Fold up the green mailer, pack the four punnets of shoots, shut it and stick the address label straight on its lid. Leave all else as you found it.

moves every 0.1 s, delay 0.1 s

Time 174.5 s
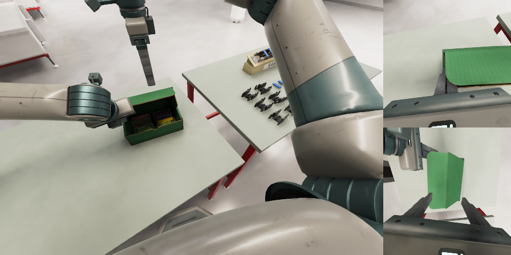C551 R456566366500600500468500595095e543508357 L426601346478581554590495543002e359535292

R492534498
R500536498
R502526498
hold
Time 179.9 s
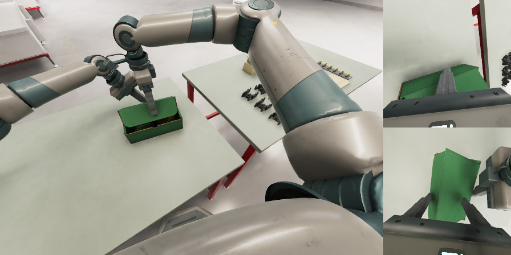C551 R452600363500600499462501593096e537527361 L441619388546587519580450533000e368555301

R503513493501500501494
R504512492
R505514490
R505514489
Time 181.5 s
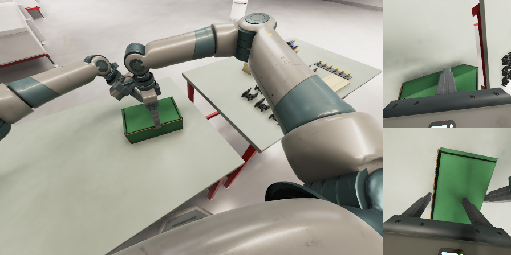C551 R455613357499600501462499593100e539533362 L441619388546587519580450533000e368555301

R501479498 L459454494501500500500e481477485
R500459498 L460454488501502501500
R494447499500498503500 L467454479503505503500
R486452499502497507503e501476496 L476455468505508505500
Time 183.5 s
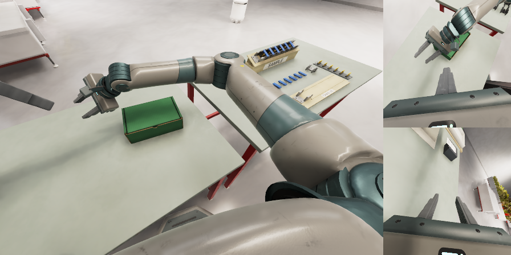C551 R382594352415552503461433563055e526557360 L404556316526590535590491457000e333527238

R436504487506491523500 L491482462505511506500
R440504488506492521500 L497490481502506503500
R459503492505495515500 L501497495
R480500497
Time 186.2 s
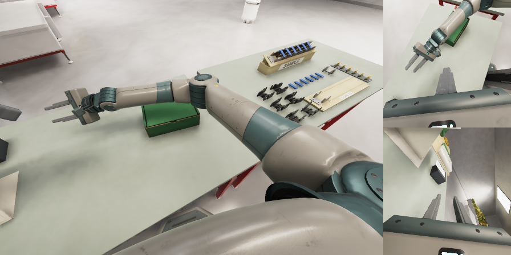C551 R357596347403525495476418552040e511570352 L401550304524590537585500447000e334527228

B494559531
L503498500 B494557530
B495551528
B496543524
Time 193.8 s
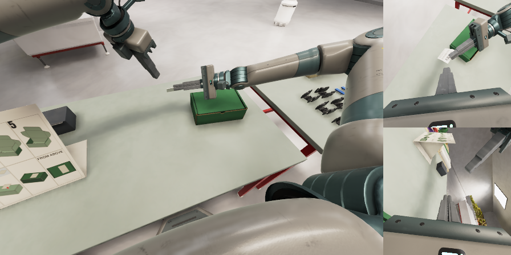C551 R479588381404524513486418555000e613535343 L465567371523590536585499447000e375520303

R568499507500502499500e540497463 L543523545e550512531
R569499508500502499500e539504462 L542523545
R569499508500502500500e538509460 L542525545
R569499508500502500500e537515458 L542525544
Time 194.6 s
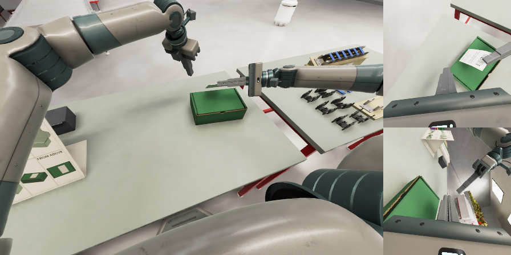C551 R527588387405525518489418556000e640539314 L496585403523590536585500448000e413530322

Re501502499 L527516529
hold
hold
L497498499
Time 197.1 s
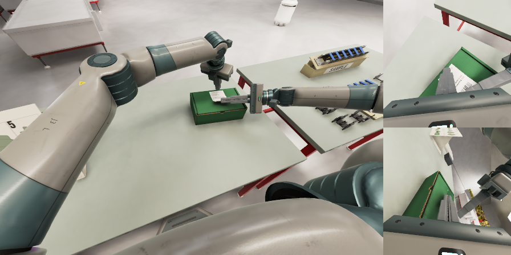C551 R531607381405525520490418556000e642548310 L530607403523590538585500447000e446543326

L500510497
hold
hold
hold
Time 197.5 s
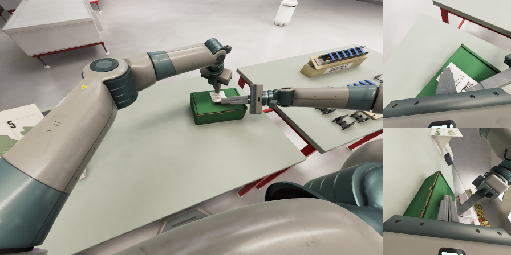C551 R531607381405525520490418556000e643548310 L530611403524590538584500447000e446546326

R500497499500500500514
R500495495500500500510
R503493476
R507495456
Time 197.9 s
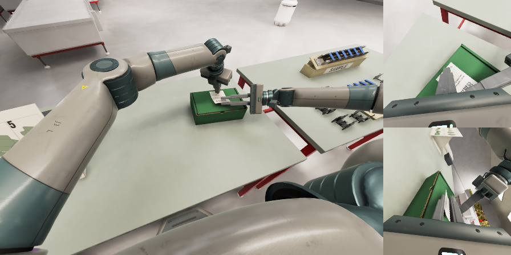C551 R531607380405525520490418557010e643548310 L530611403523590538584500447000e446546326

R510506446
R509519450500500500497
R504530472
R500532493500499500495 L500502497499500500500
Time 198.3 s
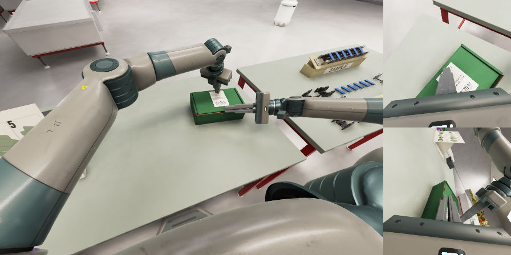C551 R533609365405525521491418556005e649550298 L530611403523590538585501447000e446546326

R498522504 L501502489
R498511503 L503503479
L504503469
L505503466
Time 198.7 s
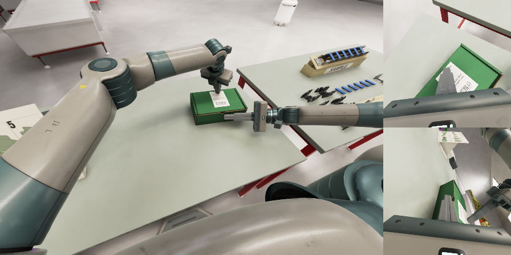C551 R534617363405525520490418556000e647551301 L530611401523590538585501447000e445545326

L506503466e491497500
L506503467e493495500
L505504467
L505504468
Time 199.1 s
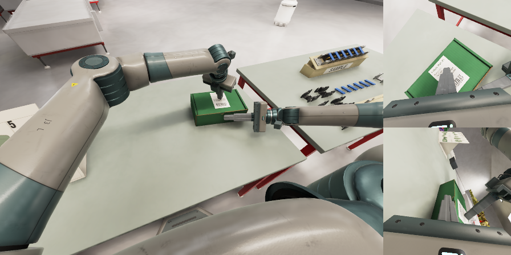C551 R534618363405525519490418556000e647551302 L532611390523590538585501447000e441543326

L504503476
L503503485
L501503493
hold
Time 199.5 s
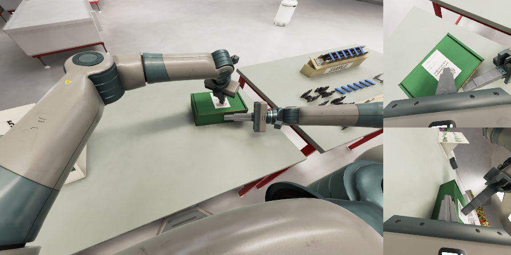C551 R534617363405525519490418556000e647551302 L533611383523589538585501447000e439542326

hold
L501503491
R502497499 L501500485
R515488490 L498485484
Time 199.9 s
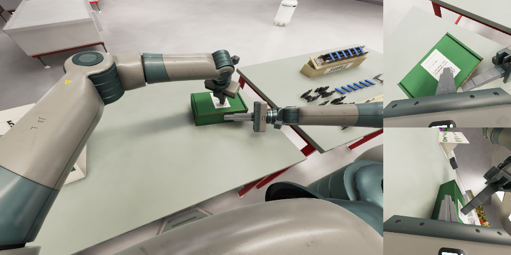C551 R534617363405525519490418557000e647551302 L534611382523590538585501447000e438542326

R529477480500501500514 L492468487499500500514
R533468474500501500508e521493446 L476454488500500500510
R528465475500500500523e516492451 L461453483500500500517
R521465478e512490458 L449457481
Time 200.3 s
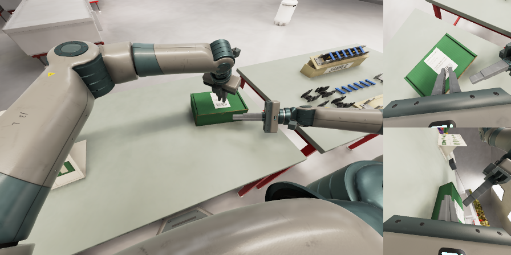C551 R542610357405525521491418557000e652550289 L529601377523590538585501447015e434537326

R518466480500500500540e509491462 L445460482499500500517
R518466480500500500540 L445459482
R518468480500500500540 L449461481499500500526e452475485
R512477485501499500540 L465472486
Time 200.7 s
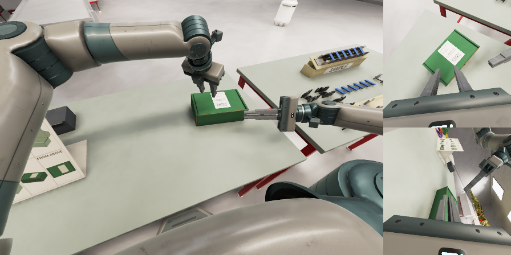C551 R550599350406526521490418557018e656546273 L511587371523590538585500447058e415528323

R505488492501499501537 L482486492
R501497498500499501500
hold
hold
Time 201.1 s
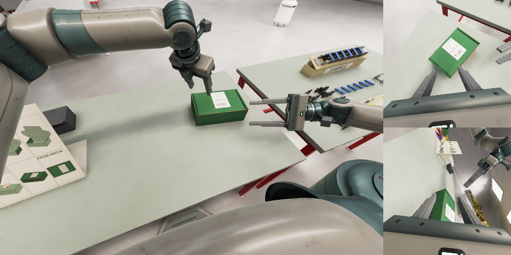C551 R552594348405525520490418556070e657544267 L504582369524590537585500447070e407523320

L498498498
hold
hold
R499499499
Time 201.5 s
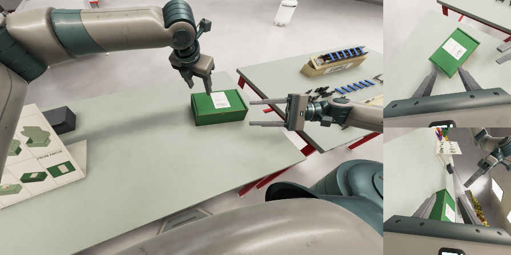C551 R552594348405525520490418557070e657544267 L504581368523590537585500447070e406523320

L500499499
hold
hold
hold
R499499498
L499499498
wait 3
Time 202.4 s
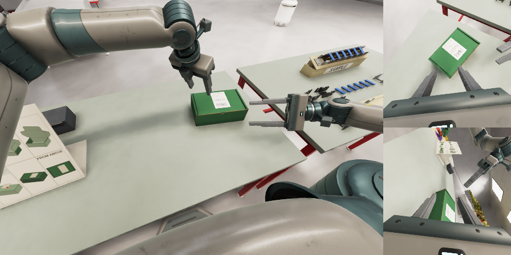C551 R552594348405525520490418557070e657544267 L504581368523590537585500447070e406523320

R499498499
hold
hold
R499499498
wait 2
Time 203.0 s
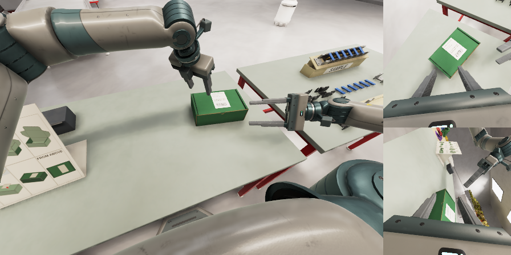C551 R552594348405525520490418557070e657544267 L504581368523590537585500447070e406523320

hold
hold
hold
hold
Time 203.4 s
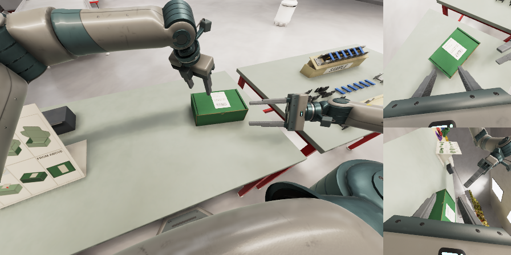C551 R552594347405525520490418557070e657544267 L504581368523590537585500447070e406523320

done
